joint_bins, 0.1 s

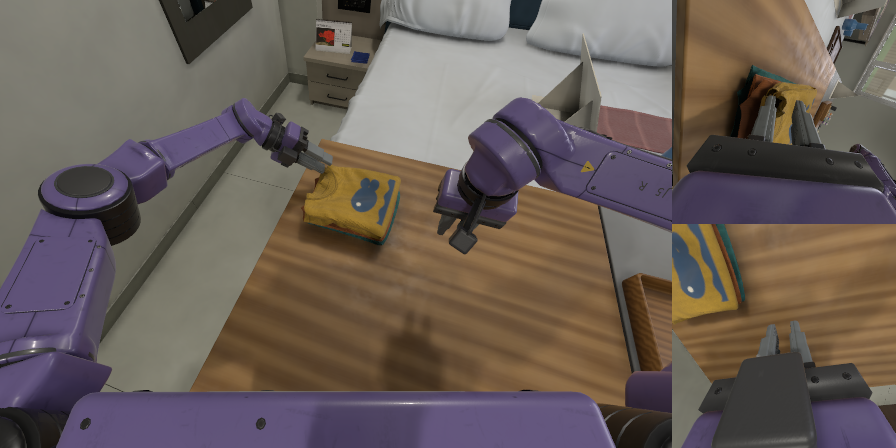R joints 96 64 99 134 52 122 -133, 380 -199 192, 13 -4 -99, -32 -95 0, 20. L joints 87 21 71 50 140 71 -20, 639 31 83, -4 -82 -57, -3 -57 82, 26. Torso joints 686. Base. Head 0 57. Camera 120 0 608, 54 0 -84, 0 -100 0

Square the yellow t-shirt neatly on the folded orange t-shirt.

128 128 128 128 128 128 128 53 128 128 128 129 128 127 129 69 128 128 128 128 128 128
